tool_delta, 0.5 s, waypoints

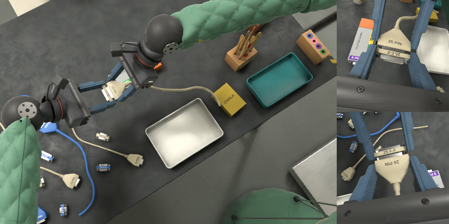R -132 757 288, -61 72 -34, -49 0 87, 54. L -165 760 270, 74 52 42, 50 0 -87, 53. Camera 915, 0 96 28, 100 0 0

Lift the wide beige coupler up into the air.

R496500495500500500490 L501500502500499500490
